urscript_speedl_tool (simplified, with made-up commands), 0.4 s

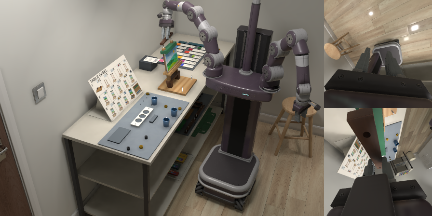R 25 942 2280, -9 84 -53, 90 -16 -41, 23. L 802 1163 1637, 20 96 18, -81 27 -52, 40. Base. Camera 2112, 0 56 83, 100 0 0

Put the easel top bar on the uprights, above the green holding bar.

right: speedl(in_tool([0.006, 0.001, 0.018, 0.00, 0.00, 0.00]), a=5)
right: rq_move(254)
left: speedl(in_tool([0.000, 0.000, 0.000, 0.00, 0.00, 0.00]), a=5)
left: rq_move(146)
set_base([0.000, 0.000, 0.000])
